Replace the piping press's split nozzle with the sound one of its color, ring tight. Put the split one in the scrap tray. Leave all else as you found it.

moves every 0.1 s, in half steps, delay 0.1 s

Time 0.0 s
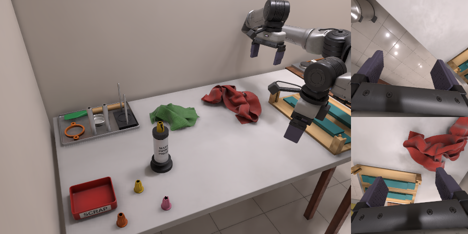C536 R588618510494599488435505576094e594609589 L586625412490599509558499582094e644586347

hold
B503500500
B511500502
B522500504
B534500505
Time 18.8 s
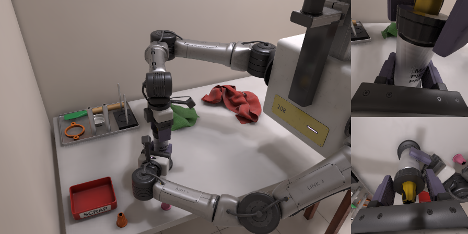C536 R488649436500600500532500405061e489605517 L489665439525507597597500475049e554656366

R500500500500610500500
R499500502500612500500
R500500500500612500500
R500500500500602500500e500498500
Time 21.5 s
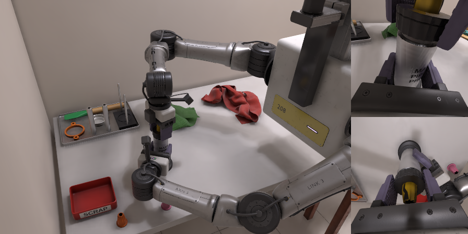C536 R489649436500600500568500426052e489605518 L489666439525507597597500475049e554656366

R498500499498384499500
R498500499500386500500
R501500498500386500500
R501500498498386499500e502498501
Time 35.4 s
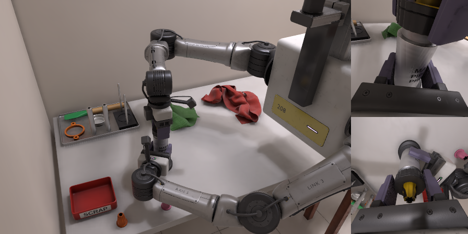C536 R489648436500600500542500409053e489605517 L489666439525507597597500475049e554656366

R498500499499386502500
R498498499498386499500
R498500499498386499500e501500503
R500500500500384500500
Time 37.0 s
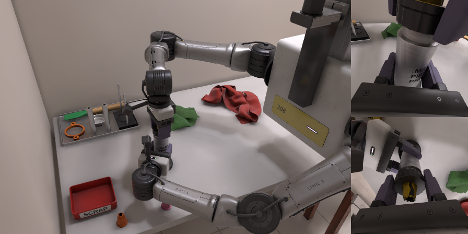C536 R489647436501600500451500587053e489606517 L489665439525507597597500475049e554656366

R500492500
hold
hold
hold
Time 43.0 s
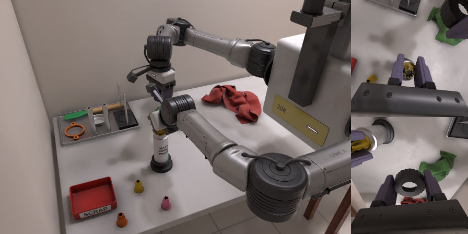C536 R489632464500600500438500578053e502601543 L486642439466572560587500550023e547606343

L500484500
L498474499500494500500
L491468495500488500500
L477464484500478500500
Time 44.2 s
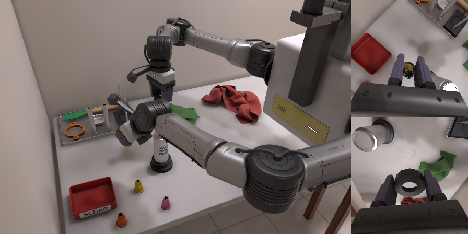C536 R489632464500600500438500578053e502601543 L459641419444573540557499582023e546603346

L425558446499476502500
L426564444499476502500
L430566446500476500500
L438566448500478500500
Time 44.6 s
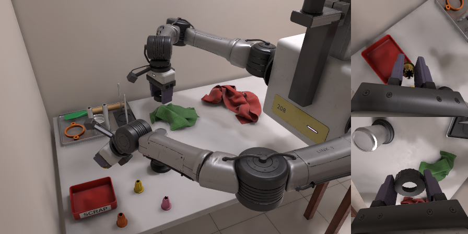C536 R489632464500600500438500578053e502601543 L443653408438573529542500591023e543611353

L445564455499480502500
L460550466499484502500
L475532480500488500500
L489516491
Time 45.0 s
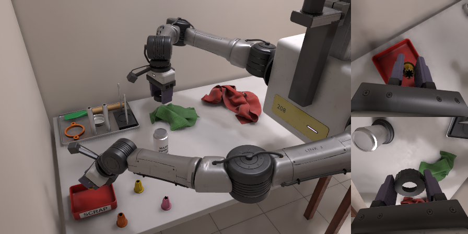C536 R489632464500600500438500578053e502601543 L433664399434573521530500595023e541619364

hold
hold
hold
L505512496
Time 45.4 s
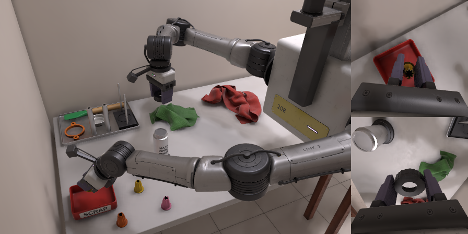C536 R489632464500600500438500578053e502601543 L433666398434573520529500596023e541621367

L510526492
L511548490
L506558494
L502550501
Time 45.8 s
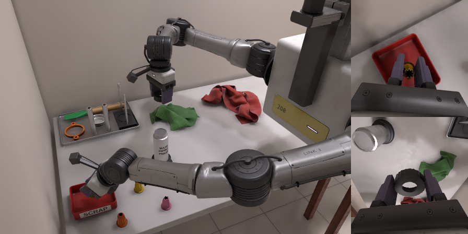C536 R489632464500600500438500578053e502601543 L434672397434573520529500596023e542623365

L501530503
L501514498
R500500500
L498500499
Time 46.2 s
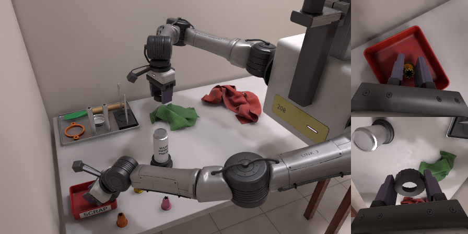C536 R489632464500600500438500578053e502601543 L435678397434573520529500596023e542628367

hold
hold
L500500500500500500513
hold
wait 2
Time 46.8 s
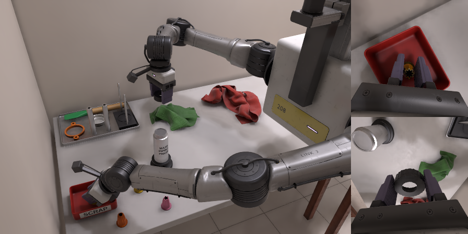C536 R489632464500600500438500578053e502601543 L434678397434573520529500596023e542628367

hold
hold
L500498500500500500504
L500486500
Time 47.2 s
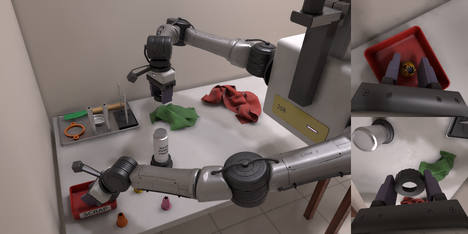C536 R489632464500600500438500578053e502601543 L434678397434573520529500596036e542628367

L500470500
L500450500
L504438498500504500500
L518442497500512500500
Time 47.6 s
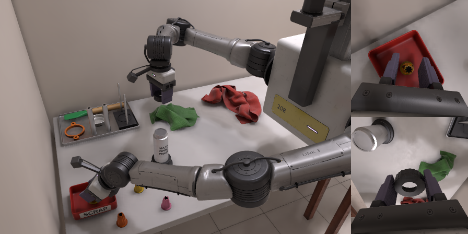C536 R489632464500600500438500578053e502601543 L434673397434573520529500596040e542624365

L539456493500518500510
L570474493500522500500e528472400
L594486496500524500500
L606500510500526500500
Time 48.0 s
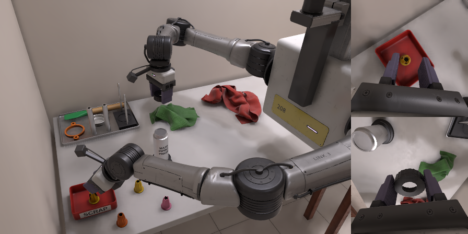C536 R489632464500600500438500578053e502601543 L442663396437572527539500592040e545618350

L602506529500524500500
L585510553501522498500
L563510566501520498500
L537508559501514498500
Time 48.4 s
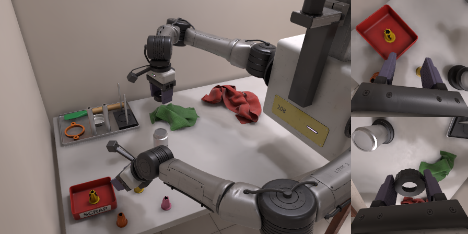C536 R489632464500600500438500578053e502602543 L462663402442572537554500584050e552616335

L519506542500508500500
L506502520
hold
hold
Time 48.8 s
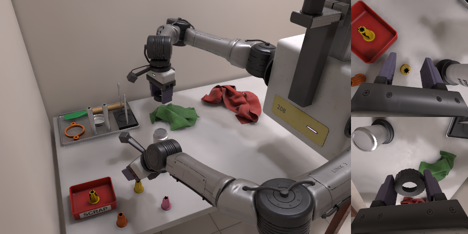C536 R489632464500600500438500578053e502602543 L467664411444573541559500581050e551617337

hold
L501516498
L502534497500500500486
L504556498e502528504
L501566498e502534508
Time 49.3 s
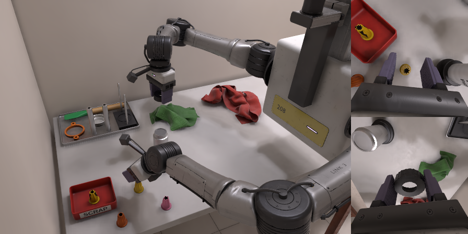C536 R489632464500600500438500578053e502602543 L467668411444573541559500581050e552619337

L500558500e502532508
L500540500e500522507
L501520498
hold
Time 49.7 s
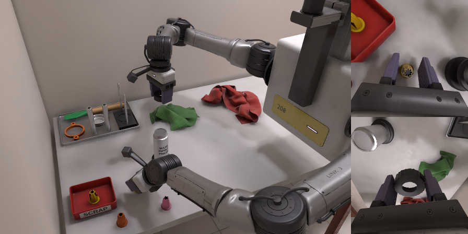C536 R489632464500600500438500578053e502601543 L468679411444572541559500581036e552625338

hold
hold
hold
hold
L500500500500500500484
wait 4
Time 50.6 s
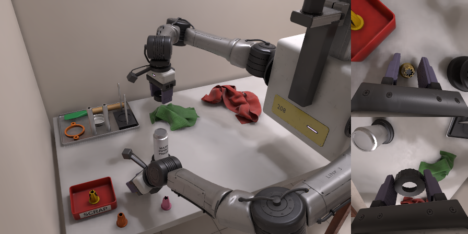C536 R489632464500600500438500578053e502601543 L468680410444573541559500581036e552625338

hold
L500500500500500500494
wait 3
L500488500
L499474502500502500500
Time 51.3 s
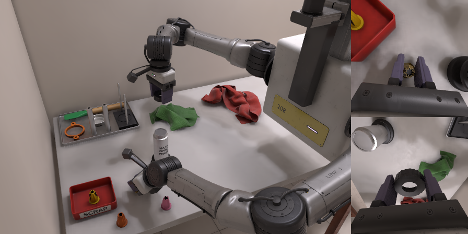C536 R489632464500600500438500578053e502601543 L468680410444573541559500581023e552625338

L501450503500506500500
L502430504500510500500
L508412510500514500500
L513402517501516498500
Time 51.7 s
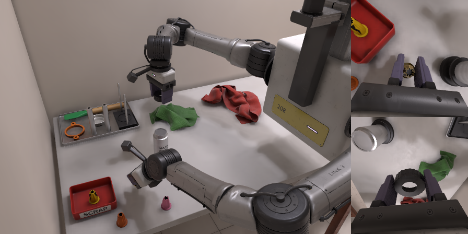C536 R489632464500600500438500578053e502601543 L468670411446572543562500578023e552620337

L518400525501516498500
L524402531500518500500
Re500498500 L530408539500520500500e498448503
L534416548500520500500
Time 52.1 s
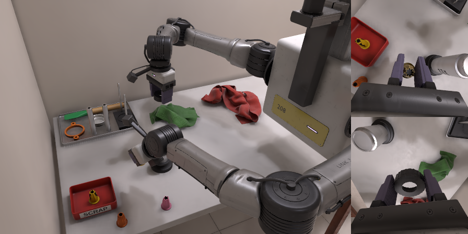C536 R489632464500600500438500578053e502601543 L472650416452573549571500570023e552609335

L540430561500520500500
L544452571500522500500
L546480575500522500500
L540504569500518500500
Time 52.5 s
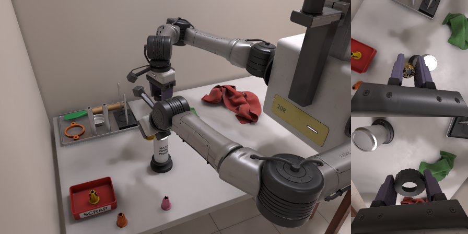C536 R489632464500600500438500578053e502601543 L480635428459573555581500559023e550601339

L531516554501514498500
L518518532
L508512514500504500500
L502504504
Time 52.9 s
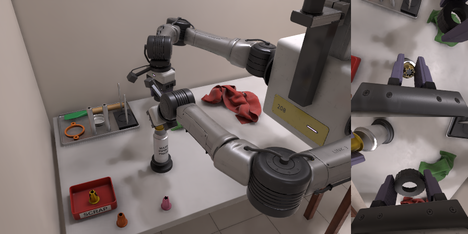C536 R489632464500600500438500578053e502601543 L486637439466573559586500551023e547602343

hold
hold
L500508500
L501516498
L501518498
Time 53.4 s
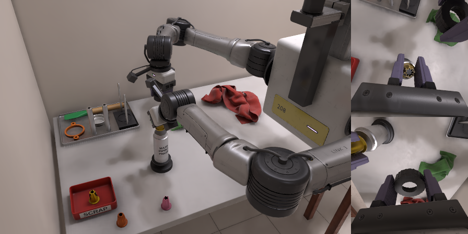C536 R489632464500600500438500578053e502601543 L486638439466573559587500550023e547603344

L500516500
L500514500
L500510500
hold
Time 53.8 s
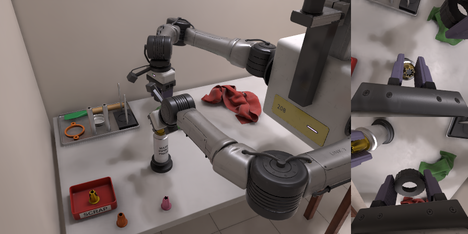C536 R489632464500600500438500578053e502601543 L486642439466573559587500550023e547605344

L500502500
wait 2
L500502500500500500540
L500502500500500500540
L500502500500500500540
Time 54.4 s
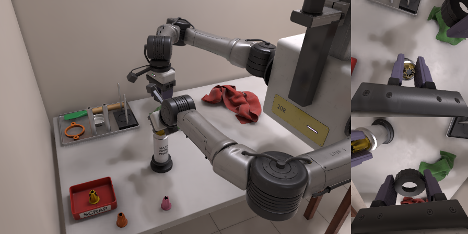C536 R489632464500600500438500578053e502601543 L486642439466573559587500550024e547605344

L500500500500500500535
hold
hold
hold
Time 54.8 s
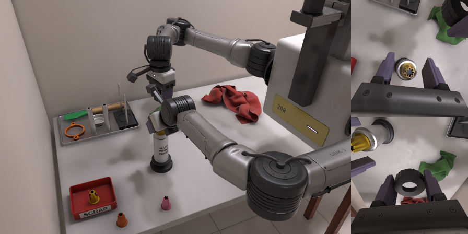C536 R489632464500600500438500578053e502601543 L486643439466573559587500550060e547605344

hold
L498502499503502499500
L499506497506504501500
L499512495512512503500
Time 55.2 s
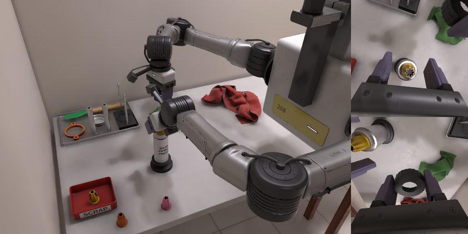C536 R489632464500600500438500578053e502601543 L486643439466572561587499549064e547606343

L500520493520520502500
L499526490525524501500
L500528493528526503500
R500498493 L501528494528528503500
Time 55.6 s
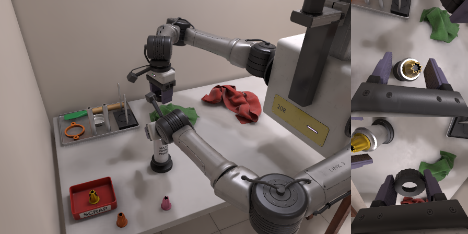C536 R489632464500600500438500578053e502601543 L486647438475562574593495536064e549617340

R499498478500498500500 L502528497528528503500
R498500452500494500500 L503526499527528505500
R500500423500490500500 L503526499529528506500
R501504402500488500500 L504528500530528504500
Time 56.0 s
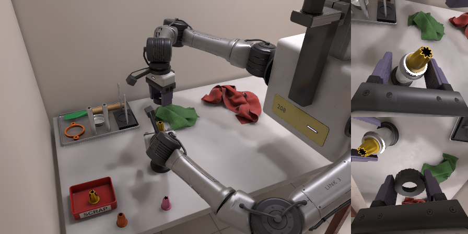C536 R489632457500600500436500576053e500601539 L487652437490545589599492515064e553636342

R499510397500488500500 L504528500528528503500
R499518413500488500500 L507528504527528505500
R499520443499490502500 L506528506527528505500
R499518474497494501500 L508530507528528503500
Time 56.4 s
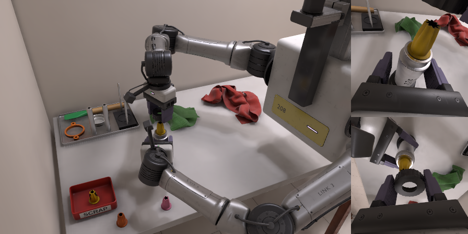C536 R489634438501600501429500570053e490601520 L488658437508525597600494494064e555650351

R500510493 L507528509527526502500
R500502500500498500500 L505526508521520503500
L503522507512514503500
L502516504506506501500
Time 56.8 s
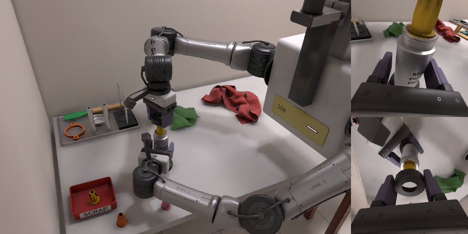C536 R489636436500600500428500569053e489602517 L489664439524508597597499476064e554655363

hold
L502502501500500500500
L500500500
hold
R500500500
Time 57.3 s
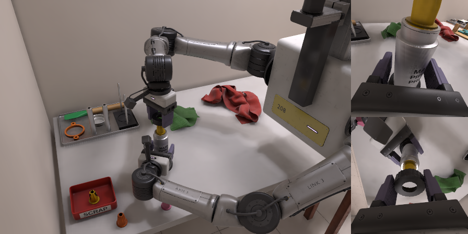C536 R489636436500600500427500569053e489602517 L489666439525507596597500475064e554655365

hold
R500502500 L500500500500500500475
R501510498
R499520497
R499530497e500506500
R499534497
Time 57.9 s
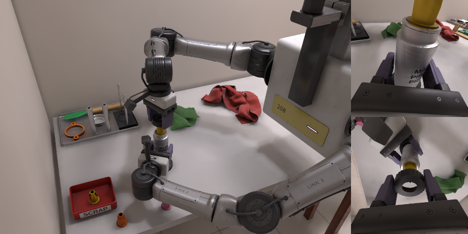C536 R489638436500600500427500569053e489603517 L489666439525507596597500475051e554655365

R500530500
R500522500
R500518500
R500516500
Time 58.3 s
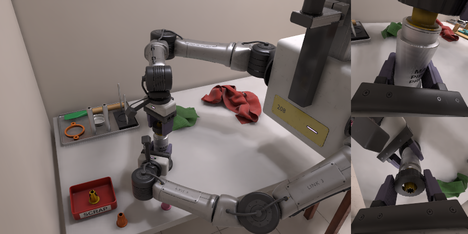C536 R489644435500600500427500569053e489605517 L489666439525507596597500475049e554655365

R500514500
R500512500
R500508500
hold
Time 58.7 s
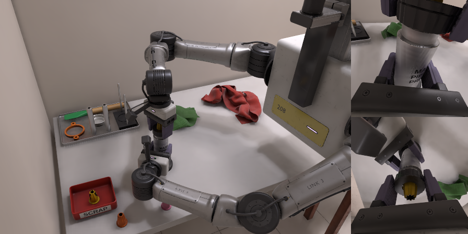C536 R489647435500600500427500569053e489606517 L489666439525507596597500475049e554655365

hold
R500500500
R500494500
R499494502
hold
R499502502
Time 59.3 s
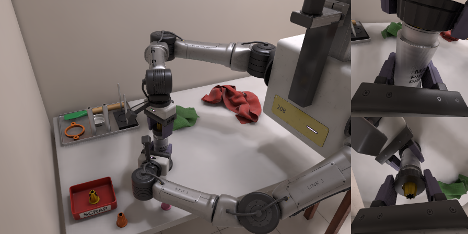C536 R488646435500600500427500569053e489606517 L489666439525507596597500475049e554655365

R500506500
R500508500
R500506500
R500504500
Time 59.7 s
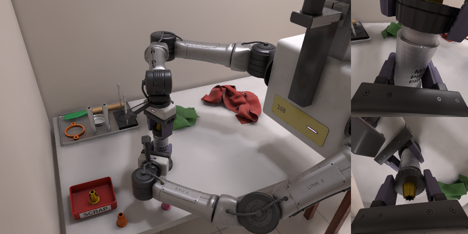C536 R488647436500600500427500569053e489606517 L489666439525507596597500475049e554655365

hold
hold
R500502500500524500500
R500502500500550500500
R500502500500578500500
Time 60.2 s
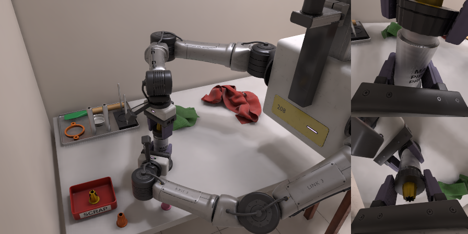C536 R488647436500600500431500573053e489607517 L489666439525507596597500475049e554655365

R500502500500596500500e501496503
R500502500500608500500
R501502498500610500500
R501502498500608500500
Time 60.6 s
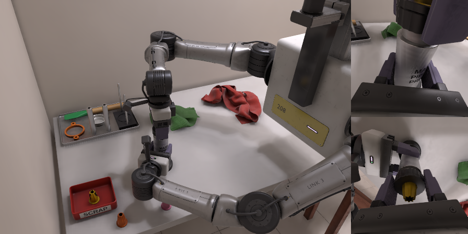C536 R488648436500600500489500599053e489606517 L489666439525507596597500475049e554655365

R501502498498608499500e502496501
R501502498498608499500
R501502498500608500500
R499502497500608500500
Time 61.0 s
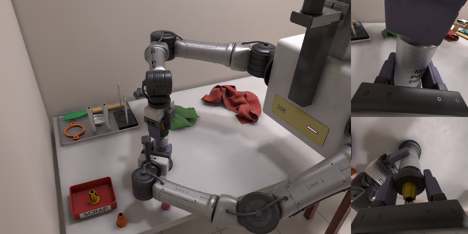C536 R488648436500600500561500579053e489606518 L489666439525507596597500475049e554655365

R499502497498608499500e501496503
R501502498498608499500
R501502498500608500500
R499502497500608500500
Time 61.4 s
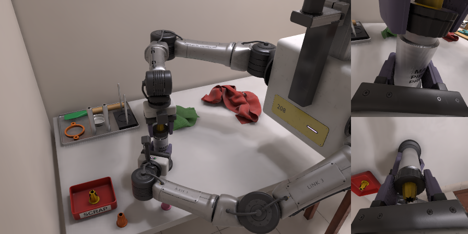C536 R488648436500600500599500514053e489605518 L489665439525507596597500475049e554655365

R499502497500608500500e499496497
R498502499498608499500
R498502499498608499500
R499502497500608500500
